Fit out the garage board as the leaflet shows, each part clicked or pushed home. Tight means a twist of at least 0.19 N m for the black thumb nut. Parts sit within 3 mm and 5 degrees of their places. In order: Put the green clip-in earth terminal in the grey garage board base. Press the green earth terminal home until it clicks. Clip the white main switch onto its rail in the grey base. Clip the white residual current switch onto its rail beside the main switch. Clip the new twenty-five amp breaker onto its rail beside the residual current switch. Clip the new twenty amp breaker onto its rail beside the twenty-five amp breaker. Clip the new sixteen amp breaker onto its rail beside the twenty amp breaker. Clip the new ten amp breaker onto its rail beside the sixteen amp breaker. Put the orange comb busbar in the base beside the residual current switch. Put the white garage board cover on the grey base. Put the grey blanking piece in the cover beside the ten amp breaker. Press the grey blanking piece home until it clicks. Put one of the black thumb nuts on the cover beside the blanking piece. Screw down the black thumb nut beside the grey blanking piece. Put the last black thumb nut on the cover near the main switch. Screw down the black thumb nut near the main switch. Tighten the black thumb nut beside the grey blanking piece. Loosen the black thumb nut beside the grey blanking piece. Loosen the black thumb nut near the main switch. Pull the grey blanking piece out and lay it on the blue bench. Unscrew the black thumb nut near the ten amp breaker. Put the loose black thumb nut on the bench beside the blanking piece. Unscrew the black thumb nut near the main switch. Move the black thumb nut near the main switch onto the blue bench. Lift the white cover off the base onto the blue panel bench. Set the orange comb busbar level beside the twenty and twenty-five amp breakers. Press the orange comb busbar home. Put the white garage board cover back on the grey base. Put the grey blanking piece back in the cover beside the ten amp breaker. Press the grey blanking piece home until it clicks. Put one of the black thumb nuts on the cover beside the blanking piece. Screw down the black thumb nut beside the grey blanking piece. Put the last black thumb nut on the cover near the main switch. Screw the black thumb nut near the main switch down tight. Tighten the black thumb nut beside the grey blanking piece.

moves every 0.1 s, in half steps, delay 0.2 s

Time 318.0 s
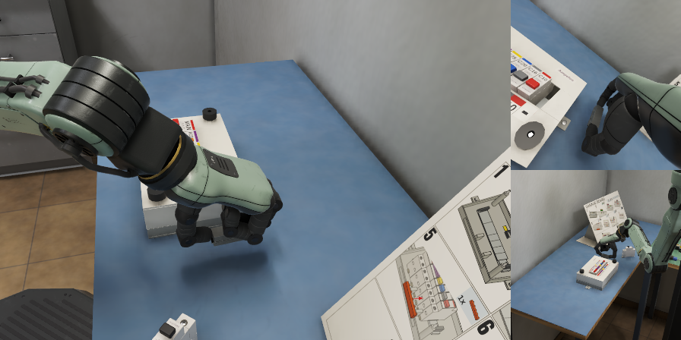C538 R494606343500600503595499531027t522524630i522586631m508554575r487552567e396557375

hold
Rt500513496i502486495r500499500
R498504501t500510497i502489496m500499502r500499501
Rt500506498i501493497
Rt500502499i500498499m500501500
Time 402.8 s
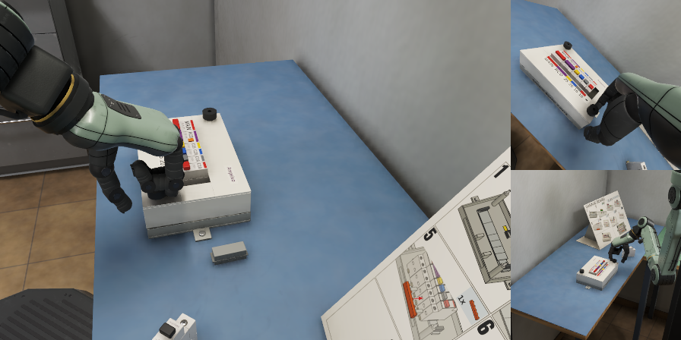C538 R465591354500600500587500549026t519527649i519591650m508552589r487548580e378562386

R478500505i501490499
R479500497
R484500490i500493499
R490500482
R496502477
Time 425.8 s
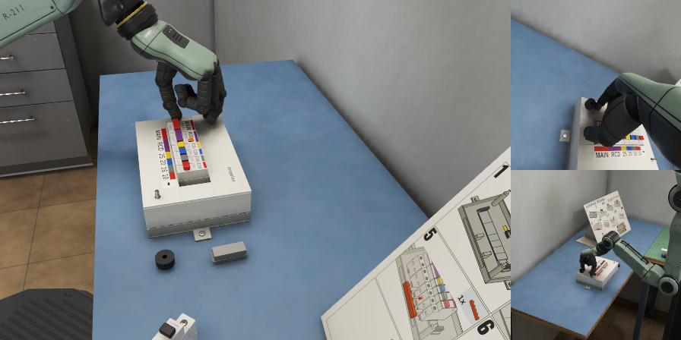C538 R476591407500600500599500487026t520526649i519590650m508553590r487549579e366562392

R503500526i499496500
R498500525i499494500
R492500522i500492499
R487500516i500491499
R484500509i500491499
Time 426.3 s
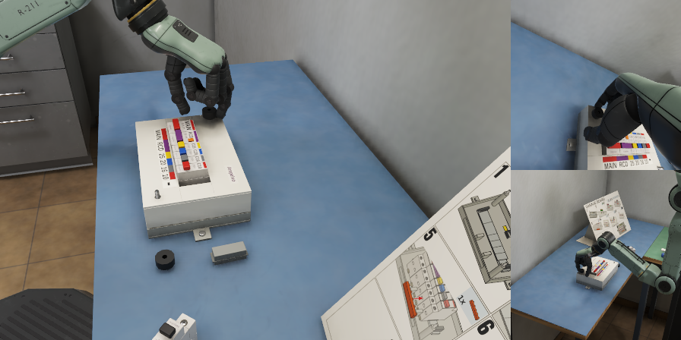C538 R478591413500600500599500487027t520526649i519592651m508552589r487549579e368562393

R480500501
R479500491i500493499
R483500483500502500500i499497499
R488500476
R492500472i498505500
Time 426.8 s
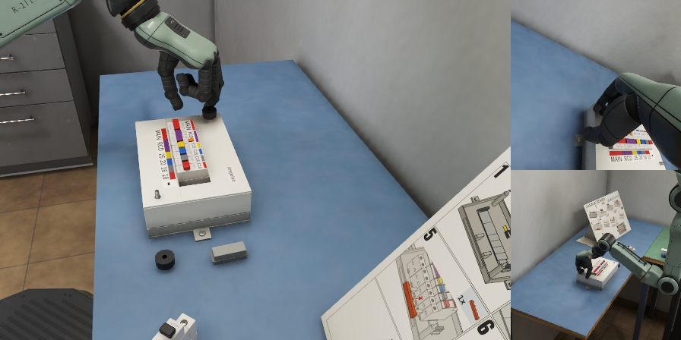C538 R473591415500600500599500488020t520526649i520579649m508552589r487549579e364562392

R497502469i497509501
R504504468i497512502
R511504473i496515502
R517504480i496516502
R521504490i496516502
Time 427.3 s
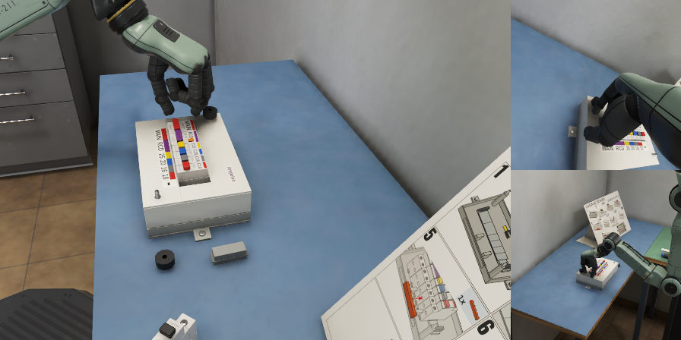C538 R471591408500600500599500487019t520527649i521576648m508552589r487549579e362562391

R520504499i497509501
R515500506i498502500
R513500510i500497499
R511500517i501494499
R511500519i501494499
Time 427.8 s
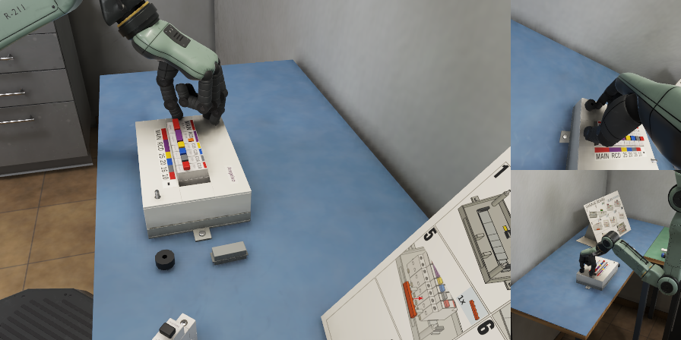C538 R476591407500600500599500487027t520526649i518593651m508553589r487549579e366562392

R522498510i501493500
R530498501i501493500
R520498499
Ri500499500
Ri500501500
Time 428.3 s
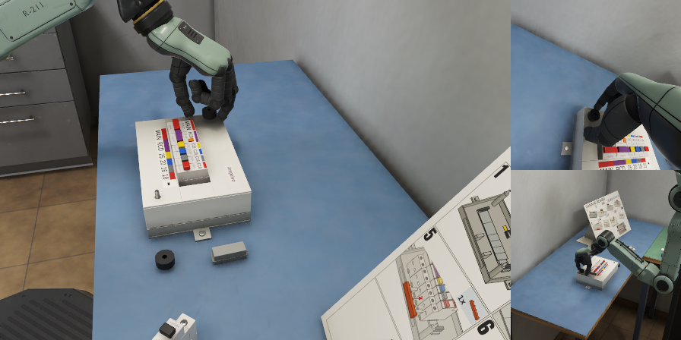C538 R482591410500600500599500487023t520526649i520585650m508552589r487549579e372562393

R499500498
Rt500501500i500498500
Rt500505500i500495500
R500498500i500495500
Rt500504500i501495500
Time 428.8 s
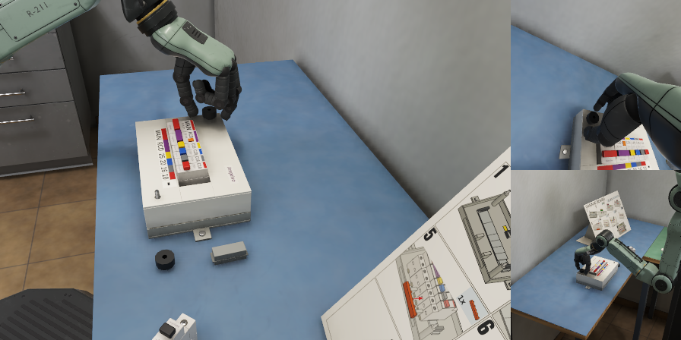C538 R482591410500600500599500487022t520527649i520584650m508552589r487549579e372562393

Rt500504500i501495500
Ri500495500
Rt499504500i500495500
Rt499504500i500495500
Rt499500500i500498500
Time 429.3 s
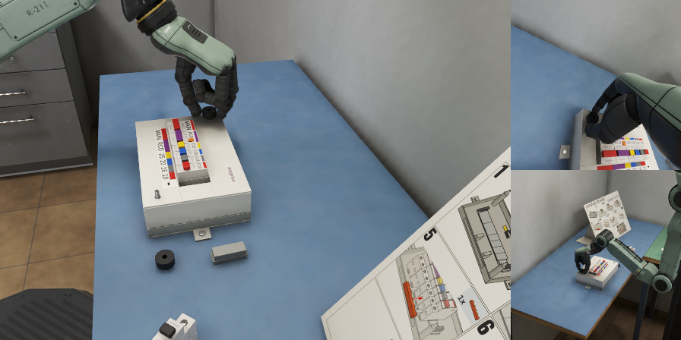C538 R482591410500600500599500487012t520533649i521577650m508552589r487549579e372562393

Rt501504499i501494498m500500499r500500499
R499500498500498500500t501509498i501490497m500500496r500500497
R499498498500490500500t501513497i502487496r500500496
R500494500500482500500m500500496
R500492500500474500500t501513497i502486496m500500496r500500497
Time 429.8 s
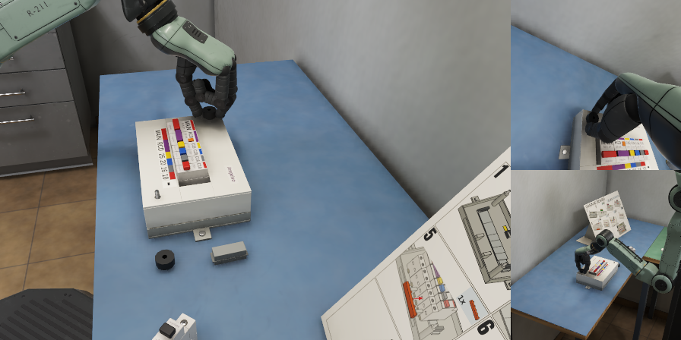C538 R482591410500600500599500489009t520535649i521575650m508553587r487549577e372562393

R500492500502472499500m500500496r500500497
R500496500502482499500m500500496r500500497
R500498500m500500496r500501497
hold
Rm500500497r500501497
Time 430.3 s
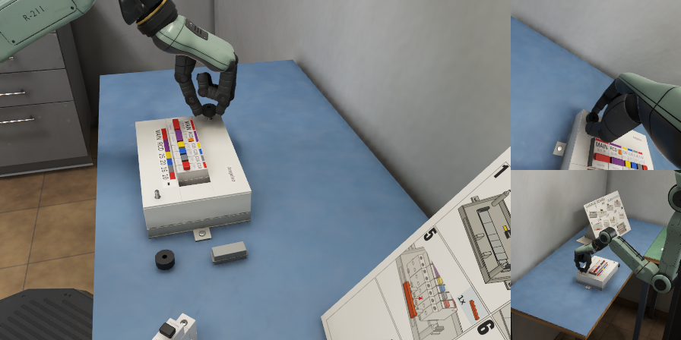C538 R482589410500600500600500508009t520535649i521574650m508553581r487549572e372562393

hold
R500494500m500501497r500501497
R500488500
R500486500
R498486504
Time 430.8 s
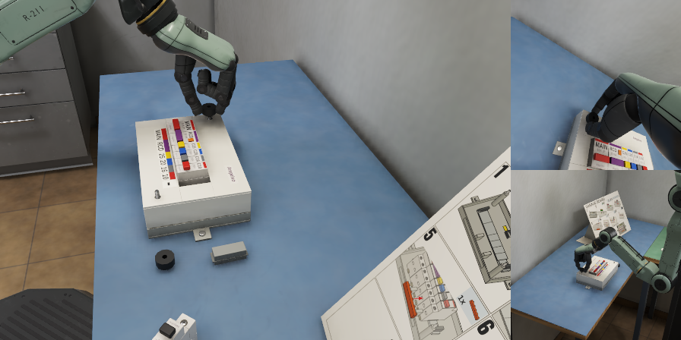C538 R482588410501600500600499508009t520535649i521574650m508554576r487550568e372562393

R490492529498496501500
R482504554498492501500
R480534561500492500500
R481562552501494502500
R487572537501496502500
